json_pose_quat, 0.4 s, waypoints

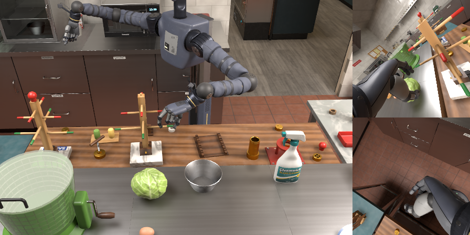R 573 -485 357, 69 35 -63, -30 -66 -69, 18, tips 15 23 124, 15 70 125, 7 43 74, -10 40 66, -21 39 59. L 505 508 265, 37 -6 -93, -88 30 -37, 52, tips 15 -13 124, 24 -80 126, 7 -81 126, -10 -40 66, -21 -39 60. Base. Camera 1162 1481 1127, -48 -66 -57, -80 60 -2
{"right": {"position": [0.573, -0.485, 0.357], "rotation": [0.304, -0.858, 0.281, -0.305], "gripper": 0.018, "thumb": [0.015, 0.023, 0.124], "index": [0.015, 0.070, 0.125], "middle": [0.007, 0.043, 0.074], "ring": [-0.010, 0.040, 0.066], "little": [-0.021, 0.039, 0.059]}, "left": {"position": [0.505, 0.508, 0.265], "rotation": [0.136, -0.578, 0.794, -0.135], "gripper": 0.052, "thumb": [0.015, -0.013, 0.124], "index": [0.024, -0.080, 0.126], "middle": [0.007, -0.081, 0.126], "ring": [-0.010, -0.040, 0.066], "little": [-0.021, -0.039, 0.060]}, "base": [0.000, 0.000, 0.000]}

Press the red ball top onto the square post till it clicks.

{"right": {"position": [0.573, -0.485, 0.356], "rotation": [0.304, -0.858, 0.279, -0.305], "thumb": [0.015, 0.024, 0.124], "index": [0.015, 0.069, 0.125]}, "left": {"position": [0.497, 0.528, 0.250], "rotation": [0.138, -0.601, 0.781, -0.102], "little": [-0.022, -0.039, 0.059]}}
